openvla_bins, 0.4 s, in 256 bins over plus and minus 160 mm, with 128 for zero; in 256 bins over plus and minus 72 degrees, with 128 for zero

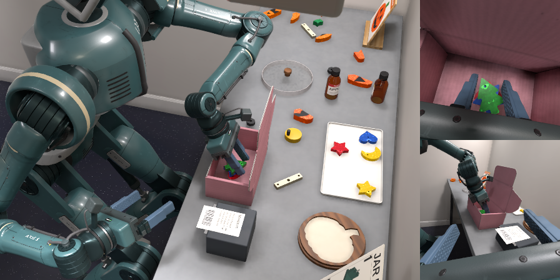R -128 134 1224, 68 -47 57, 68 12 -72, 110. L 83 61 1475, 51 70 50, -26 68 -68, 41. Base. Camera 1127, 1 -71 -71

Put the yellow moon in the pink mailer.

128 128 128 128 128 128 255 119 91 101 128 128 128 94 128 128 128
